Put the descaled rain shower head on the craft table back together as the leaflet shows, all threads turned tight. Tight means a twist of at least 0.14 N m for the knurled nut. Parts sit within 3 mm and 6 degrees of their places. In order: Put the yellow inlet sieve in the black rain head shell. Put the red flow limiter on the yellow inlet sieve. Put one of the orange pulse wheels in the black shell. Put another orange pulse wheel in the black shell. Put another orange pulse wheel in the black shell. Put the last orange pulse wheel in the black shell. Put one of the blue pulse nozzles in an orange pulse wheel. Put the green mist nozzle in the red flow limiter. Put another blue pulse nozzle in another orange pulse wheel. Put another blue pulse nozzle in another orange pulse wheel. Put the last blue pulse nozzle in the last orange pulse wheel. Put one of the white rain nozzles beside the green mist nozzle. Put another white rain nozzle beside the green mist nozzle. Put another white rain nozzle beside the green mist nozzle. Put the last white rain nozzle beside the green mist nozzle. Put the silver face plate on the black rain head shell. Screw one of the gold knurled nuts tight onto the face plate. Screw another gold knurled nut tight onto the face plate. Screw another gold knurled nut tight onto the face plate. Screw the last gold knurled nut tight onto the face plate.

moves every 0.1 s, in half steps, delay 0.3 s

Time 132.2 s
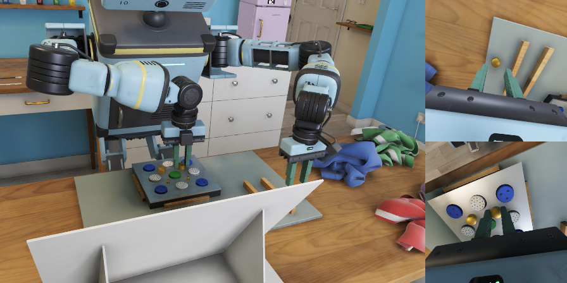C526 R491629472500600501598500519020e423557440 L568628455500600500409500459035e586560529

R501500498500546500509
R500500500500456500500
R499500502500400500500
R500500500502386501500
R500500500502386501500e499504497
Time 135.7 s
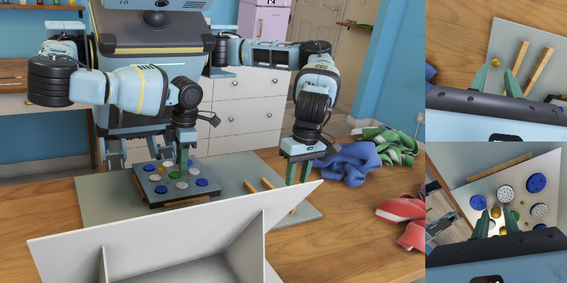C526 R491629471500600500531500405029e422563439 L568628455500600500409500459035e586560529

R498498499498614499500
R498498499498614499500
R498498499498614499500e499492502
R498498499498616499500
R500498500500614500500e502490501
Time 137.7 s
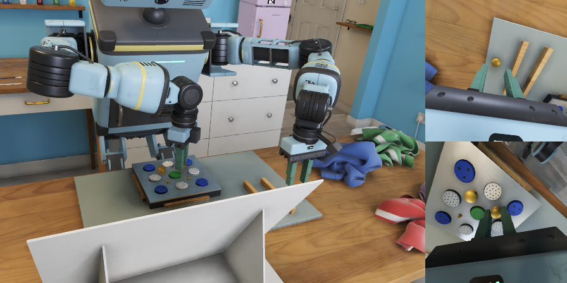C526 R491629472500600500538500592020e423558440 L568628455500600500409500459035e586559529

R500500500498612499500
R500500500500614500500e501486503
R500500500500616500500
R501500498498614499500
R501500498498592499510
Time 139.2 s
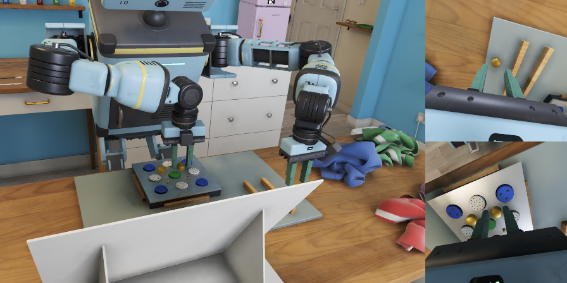C526 R491629472500600501592500539029e423557440 L568628455500600500409500459035e586560529

R500500500502386501500e498502499
R500502500502386501500
R500502500500388500500
R500502500502388501500
R500498500502386501500
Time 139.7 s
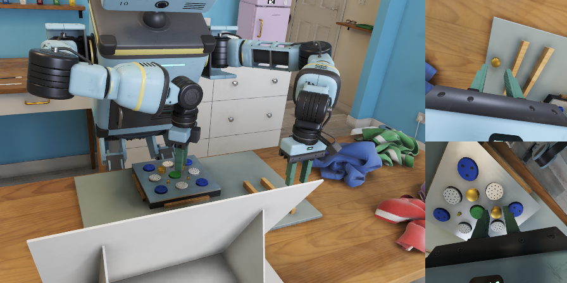C526 R491629472500600500511500599029e423559439 L568628455500600500409500459035e586560529

R500500500502388501500e498500499
R500500500500388500500
R500500500500388500500
R500500500502386501500
R500500500502386501500
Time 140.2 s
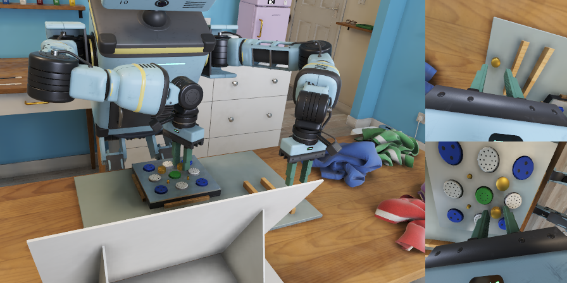C526 R491629472500600500419500558029e423561439 L568628455500600500409500459035e586560529

R500500500502388501500e498500499
R500500500502388501500
R500500500502388501500
R500500500502386501500
R500500500500386500500e500500500
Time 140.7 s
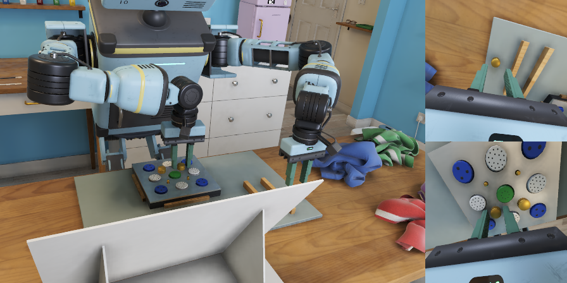C526 R491629472500600500409500458029e422562439 L568628455500600500409500459035e586560529

R500500500500396500500
R500500500500438500500
hold
hold
R500500500500508500481
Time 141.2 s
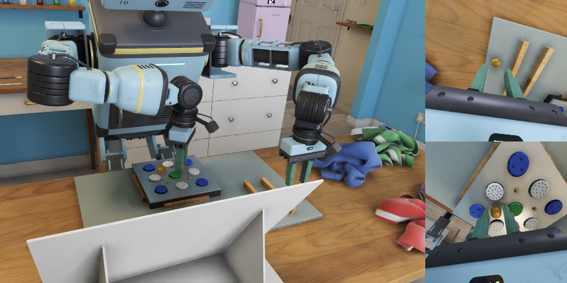C526 R491629472500600500481500402029e422563439 L568628455500600500409500459035e586560529

R500500500500548500500
R500500500500590500500
R500500500500610500500e502494501
R500500500498612499500
R500500500498612499500
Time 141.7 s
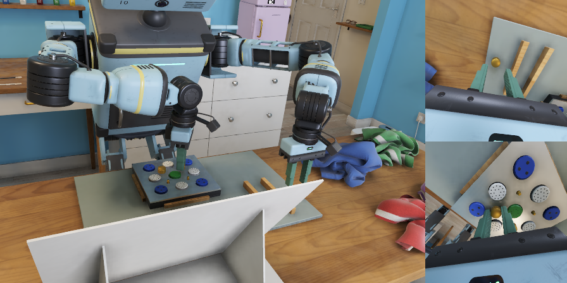C526 R491629472500600500484500401021e422563439 L568628455500600500409500459035e586560529

R498500499498614499500e499492502
R498500499500614500500
R498500499500612500500
R498500499500612500500e502492501
R498500499497614501500
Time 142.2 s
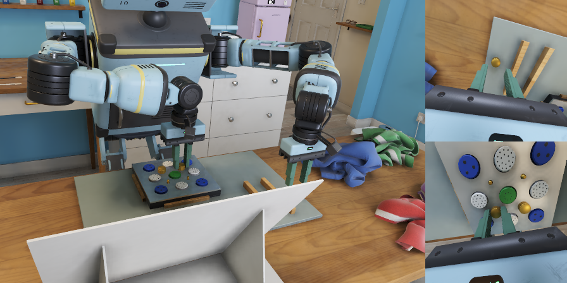C526 R491629472500600500407500464021e422562439 L568628455500600500409500459035e586560529

R498500499497612501500
R498500499498612499500
R498500499498614499500
R498500499498614499500e502492501
R498500499499612502500
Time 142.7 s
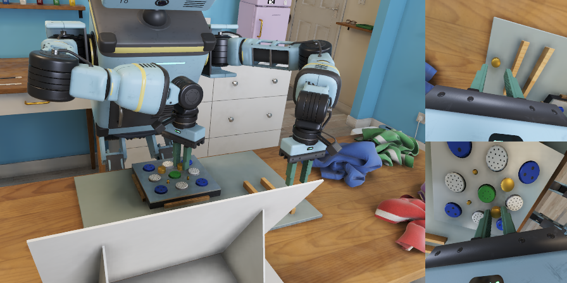C526 R491629472500600500422500563021e423561439 L568628455500600500409500459035e586560529

R500500500499614502500
R500500500498614499500e501486503
R500500500498612499500
R500500500498612499500
R500500500497612501500
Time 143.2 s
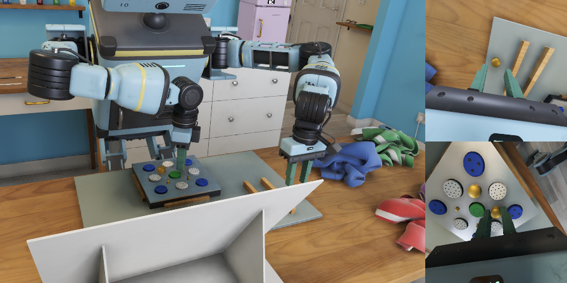C526 R491629472499600501518499598021e423560439 L568628455500600500409500459035e586561529

R500500500499614502500e504488502
R500500500500608500500
R500500500500476500500
hold
hold
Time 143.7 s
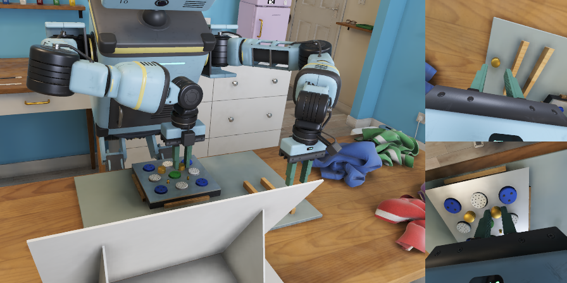C526 R491629472500600500590500544021e423557440 L568628455500600500409500459035e586560529

hold
hold
L503516497
L504530495
L503534497
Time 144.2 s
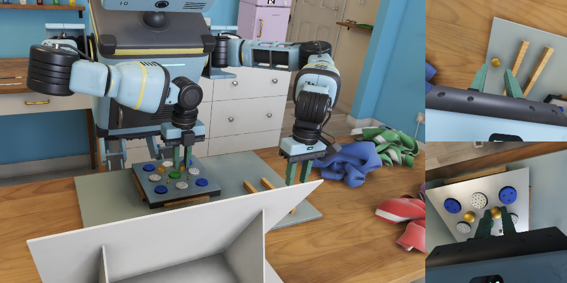C526 R491629472500600500590500544021e423558440 L568628455500600500409500459035e586560529

L501528498
L501520498
R500500500500500500510 L500512500500500500475e497496497
Le498494499
hold
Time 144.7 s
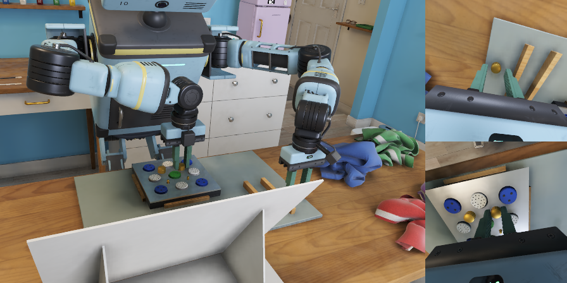C526 R491629472500600500590500544021e423558440 L569634454500600500409500459035e586564528

L500504500
R500496500 L499502502500498500500
R500482500 L493490501500488500500
R498470495500498500500 L484474502500476500500
R486468463500490500500 L455458502500464500500
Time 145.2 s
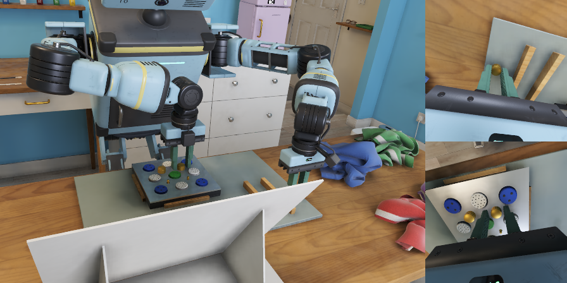C526 R491629472500600500590500544031e423557440 L569636454500600500409500459020e586563527

R472474426500482500500 L426454504500454500500
R460484403500474500500 L404462505500450500500e484472477
R456494397500468500503 L396472507500452500500e474472469
R457498394500466500500 L392480507500452500500e469476462
R457498394500464500500 L390486506499450502500e467482461
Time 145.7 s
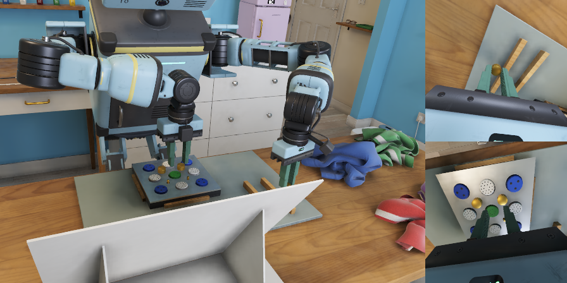C526 R489623466500600500588500548031e416554439 L562629455500600500420500440020e585559526

R457500394500464500500 L390490506499450502500e463484460
R457502395500464500500 L391496509499450502500e455486454
R457502394499464502500 L389498508499450502500e448486450
R458502396499464502503 L392500507499452502500
R458506396500464500500 L395506506499452502500
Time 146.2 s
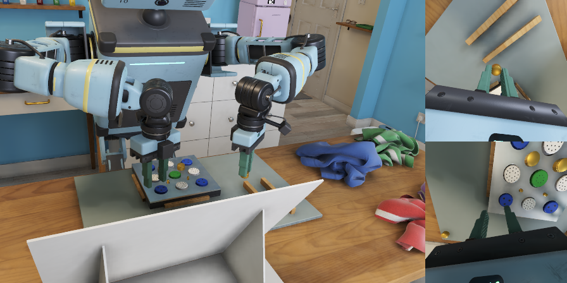C526 R477622435500600500567499575034e400557436 L531623456501600500459500409020e576553516

R458508396500464500500 L403512507499452502500
R460510399500466500500 L430514504500458500500
R464512408498466499500 L458514501500468500500e470500480
R474514431498470499500 L482510501499482502500e486498492
R484514458498476499500 L496502500
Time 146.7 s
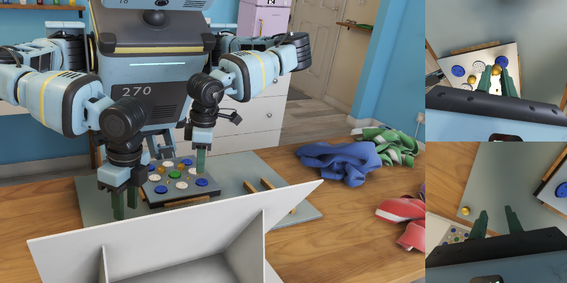C526 R465623406500600501538500592037e395561436 L502624458500600500503500400020e561551504

R495510482499486502500
R500502496
hold
R500500500
hold
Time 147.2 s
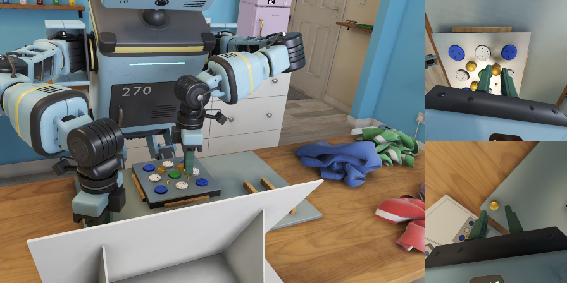C526 R459626390500600500516500599037e398564436 L496626459500600500519500402020e557551501

L502502501
L504506502
L502508501
L500510500
L500510500
L500510500
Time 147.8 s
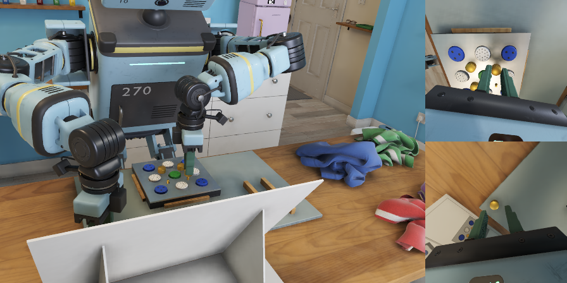C526 R459626390500600500516500599037e398564436 L497626459500600500519500402020e558552501

L500510500
L500510500
hold
hold
hold
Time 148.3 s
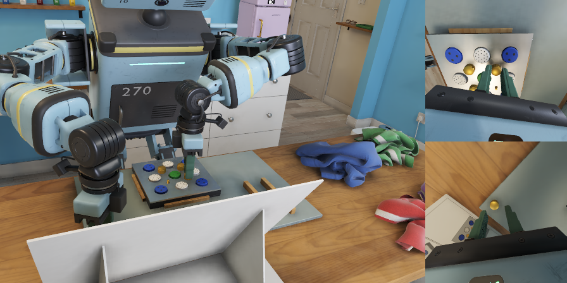C526 R459626390500600500516500599037e398564436 L497629459500600500519500402020e558553501

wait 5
L502506501
L502504501
hold
L504504502
L504506502
L504510502
L504512502
L504514502
L504514502
hold
hold
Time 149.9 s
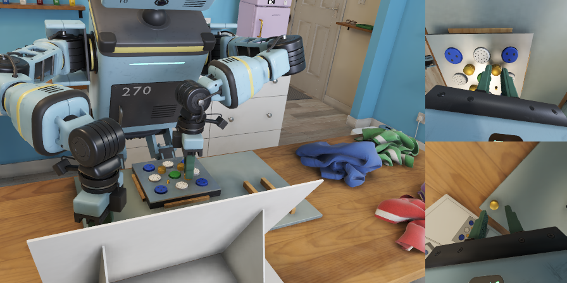C526 R459626390500600500516500599037e398564436 L497629459500600499519499402020e558553501

L503512499503548499500
L503512499503598497500e498514495
L503510499502618496500e499510497
L503510499501618498500e499508497
L503510499501618498500e503510499
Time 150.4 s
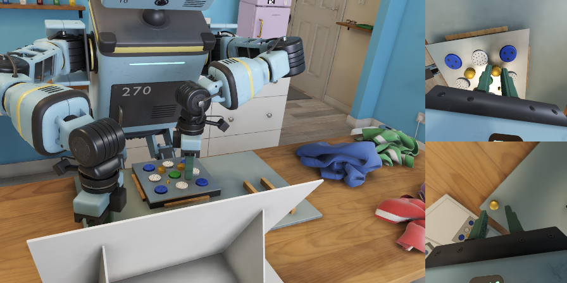C526 R459626391500600500516500599037e398564436 L497630459500600500495500400020e558554501

L501510498501620498500e501516498
L500510500503620499500e503516499
R501500498 L500510500503618499500e499512497
L500510500501620498500e499514497
L500510500501620498500e501516498
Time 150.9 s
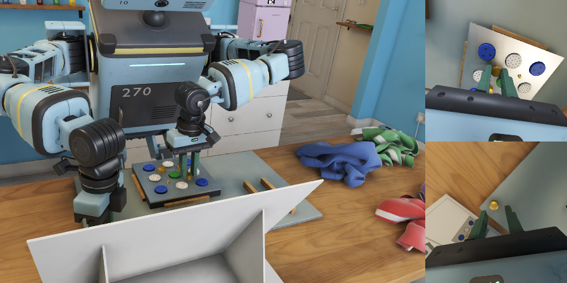C526 R459626391500600500516500599037e398565436 L497630458500600499409500459020e558556501

L500510500501620498500e501514498
L500510500501618498500e504510502
L499510502503618499500e504508502
L499508502503620499500e502506501
L499508502501620498500e501514498
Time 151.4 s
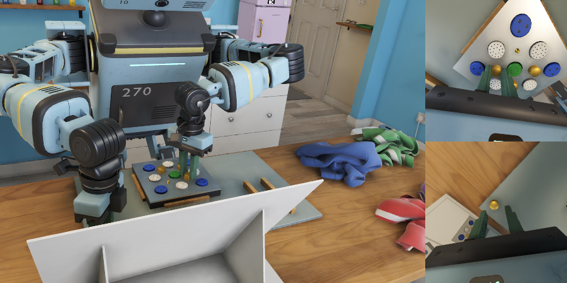C526 R459626390500600500516500599037e398565436 L496630458500600499416501555020e559559500

L501508503501618498500e501512498
L501508503501620498500e504508502
L501508503503620499500e502506501
L501508503503618499500e504508502
L501508503503618499500e504510502
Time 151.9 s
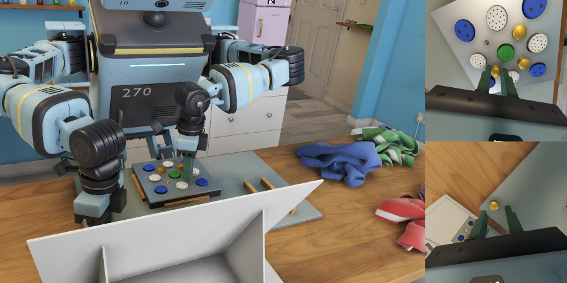C526 R459626391500600500516500599037e398565436 L496630459500600499522501597020e559560501

L501508503503618499500e504508502
L501508503501618498500e504506502
L504508502501618498500e504508502
L504508502503618499500e502508501
L502508501503618499500e497510497
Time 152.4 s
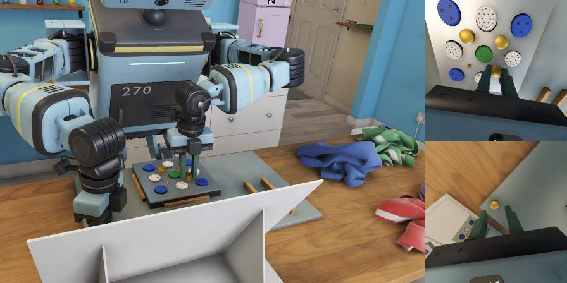C526 R459626390500600500516500599037e398564436 L496630459499600500597501524020e560561501

L502508501503604499510e497510497
L502508501501524498509e500502500
L502508501500436500500
L498504499499394502500
L499502497500386500500e500498500
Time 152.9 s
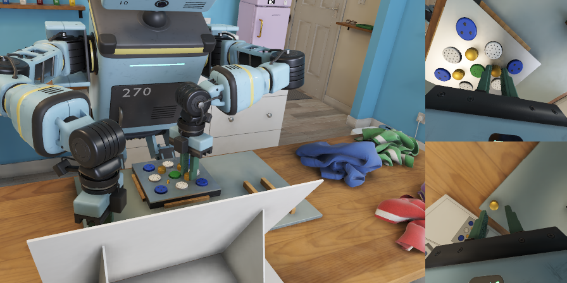C526 R459626391500600500516500599037e398565436 L497630459500600500576501435020e560563501

L500502500500384500500
L501502498498384499500e498494499
L501502498499386502500
L499500497499386502500e498494499
L500500500500386500500
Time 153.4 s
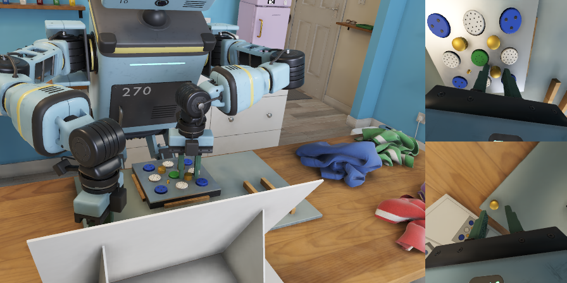C526 R459626390500600500516500599037e398564436 L497631459499600500597501525029e560563501

L499504502500386500500e496494498
L493506506501386503500
L494502504499386502500e498496499
L499502502499384502500
L500504500499386502500e496494498
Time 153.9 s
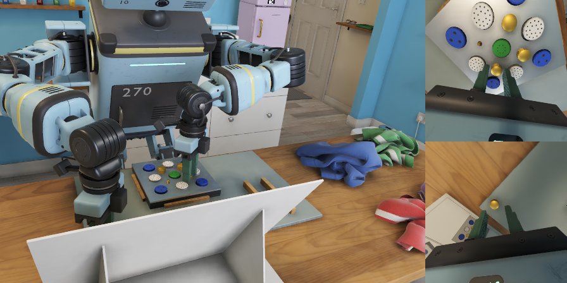C526 R460626390500600500516500599037e398564436 L498631458500600500536500593029e560561501

L500504500499386502500
L500498500500386500500e495492498
L501502503500386500500
L498510499499384502500e496494498
L497508497499382502500
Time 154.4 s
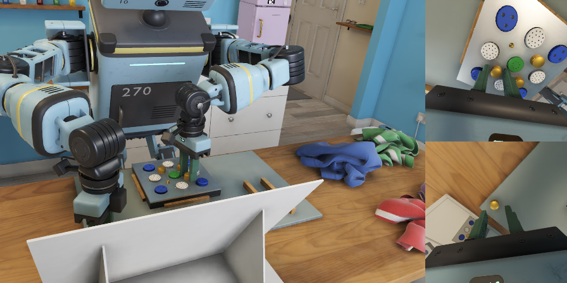C526 R459626390500600500516500599037e398564436 L497631459500600499436501577029e559560501

L499502497499382502500
L499504497497380501500e496496498
L499504497500378500500
L501500498500380500500e496486498
L500500500499380502500
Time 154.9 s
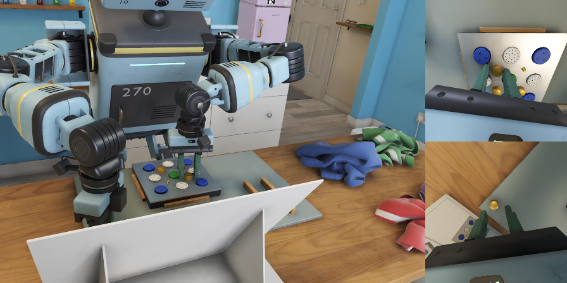C526 R459626390500600500516500599037e398564436 L497631459500600500402500480029e559558501

L502504501497378501500
L500504500500376500500e499490502
L502502501500390500500
L502506501500434500500
hold
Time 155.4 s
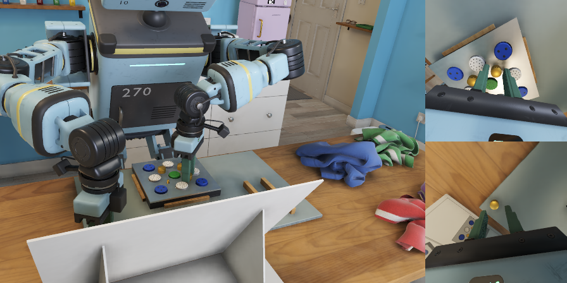C526 R459626390500600500516500599037e398565436 L496631459500600500486500401028e558556500

L501502498500496500500
hold
L500500500
L500500500497512501481
L500496500497554501500e502500501
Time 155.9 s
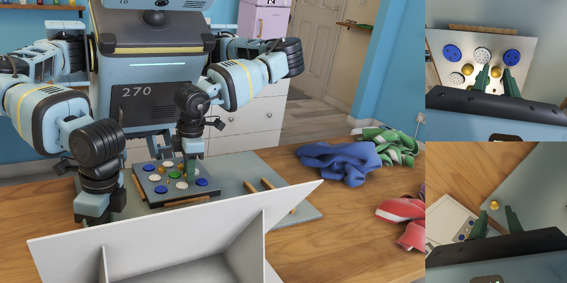C526 R459626390500600500516500599037e398564436 L497631459500600501527501404029e557555500

L498492499497596501500
L497492501500614500500e504504500
L497492501500616500500e502504501
L497492501500614500500e502502501
L497492501500612500500
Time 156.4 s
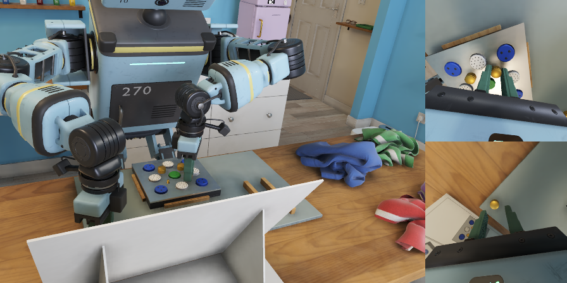C526 R460626390500600500516500599037e398564436 L497631459500600500489500401020e558555501

L497494501501614498500
L497494501501616498500e502504501
L499494502503616499500
L499494502503614499500
L499494502502612501500e504504502
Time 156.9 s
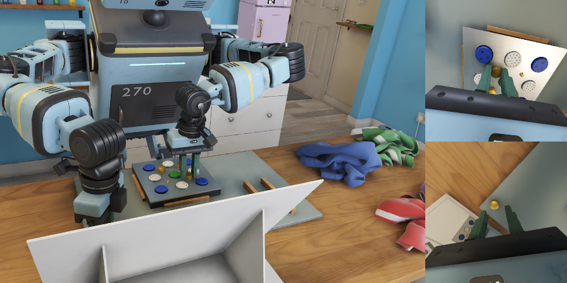C526 R460626390500600500516500599037e398564436 L497631459500600500404500472020e559558501

L499494502500614500500
L501494503501614498500
L502494501501614498500e502500501
L502494501501614498500
L502494501501614498500
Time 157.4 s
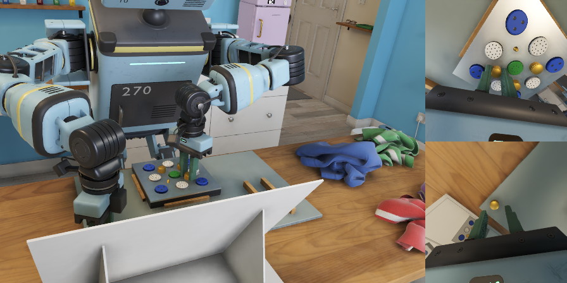C526 R459626390500600500516500599037e398564436 L496631459499600500422499563020e559560501

L502494501501614498500e500500500
L503494499501618498500
L503494499501618498500e498498499
L503494499501616498500
L503494499500616500500
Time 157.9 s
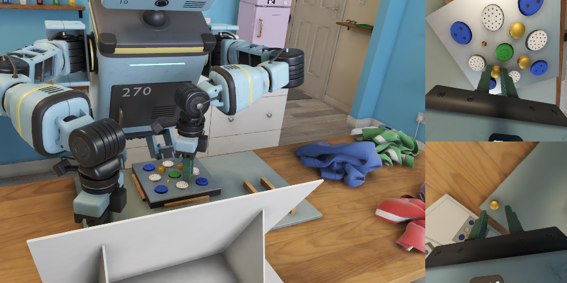C526 R459626390500600500516500599037e398564436 L496631459500600501528499596020e559562500

L501496498500614500500e502502501
L501494498501612498500
L500494500499614497500e498496499
L500494500498614499500
L498494499500612500500e500500500
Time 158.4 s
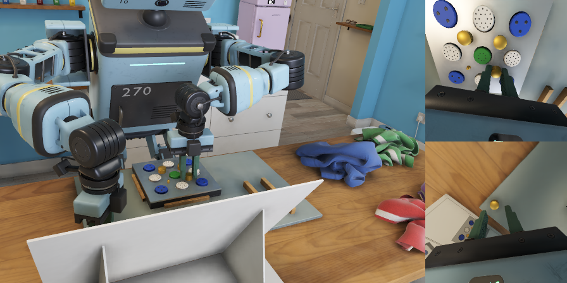C526 R459626390500600500516500599037e398564436 L497631459500600500595500530020e560563501

L498494499501600498510
L498494499500520500509
L499498502500434500500e498496499
L501504503500394500500
L502502501499386502500e496492498
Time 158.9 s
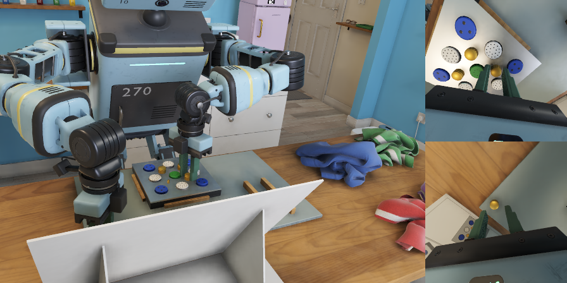C526 R460626390500600500516500599037e398564436 L497630459500600499576499435025e560564501

L502502501499388502500
L502500501499386502500
L499500502500386500500e498496499
L499500502500386500500
L498500499500384500500e496492498
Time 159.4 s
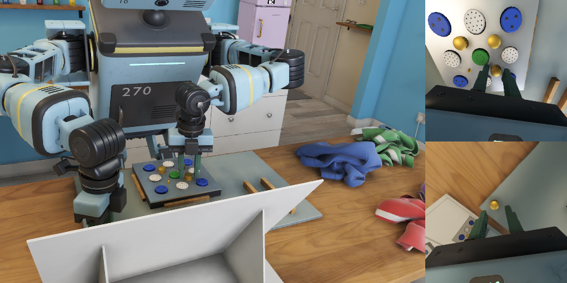C526 R459626390500600500516500599037e398564436 L497630459500600500597500525029e560562501

L500500500499384502500
L500500500498388499500
L499500502500386500500e498496499
L499500502499386502500
L500500500499386502500e498492499
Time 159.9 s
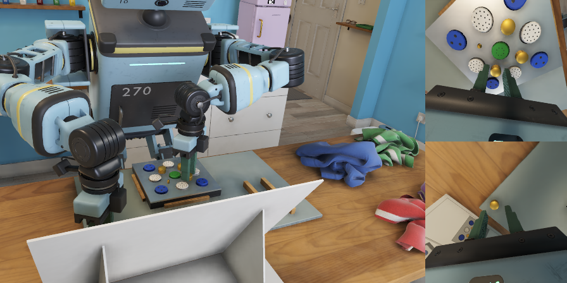C526 R459626390500600500516500599037e398564436 L497630459500600500525500597029e559561501

L500500500500386500500
L500498500500386500500
L498498499499386502500e501488503
L500502500499388502500
L500500500500386500500
